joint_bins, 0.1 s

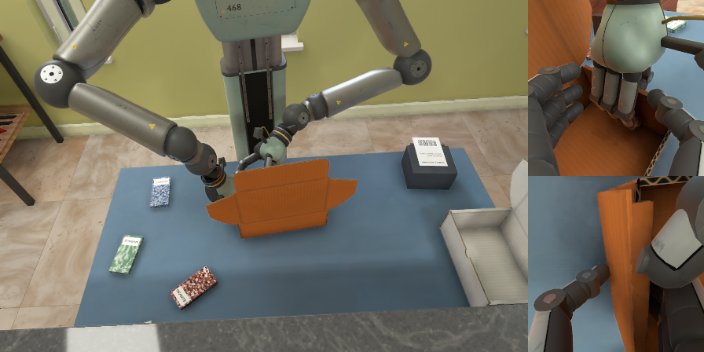R joints 68 43 -99 105 -56 -13 57, 436 -123 24, 0 28 -96, 3 96 28, 10, tips 0 -15 144, 23 11 147, 0 13 146, -23 12 146. L joints 31 35 -98 115 33 -27 105, 416 -90 106, 63 -70 -34, -78 -56 -27, 68, tips 0 42 144, 23 -43 146, 0 -43 146, -23 -43 147. Torso joints 809. Base. Camera 1023 -93 858, -64 5 -77, 15 99 -6

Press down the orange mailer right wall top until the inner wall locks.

128 128 128 128 128 128 128 17 128 128 128 128 128 128 128 128 128 128 128 128 128 129 129 131 128 126 127 175 128 128 128 128 128 128 128 128 128 128 128 128 128 128 128 128
